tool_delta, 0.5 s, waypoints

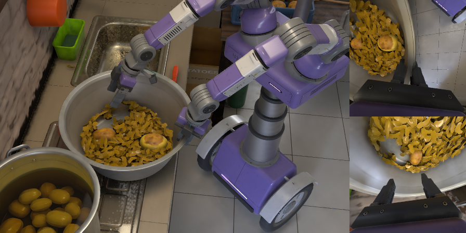R -186 1178 1104, -48 87 -13, 18 -5 -98, 70. L 59 1208 946, -23 97 11, 88 25 -41, 19. Camera 2184, 2 76 65, 100 -2 0

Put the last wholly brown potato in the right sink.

R518542597504499509500 L500500499499500498481
